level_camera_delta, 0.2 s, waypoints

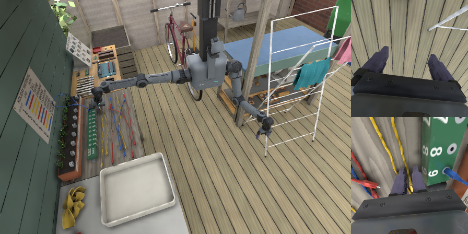R -749 1158 1184, -25 97 -2, -90 -24 -36, 18. L 674 1534 1100, 0 100 0, 98 0 21, 94. Base. Camera 1976, -6 74 67, 100 9 0

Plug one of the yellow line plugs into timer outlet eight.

R499501510500500500503 L500500500 B501500500
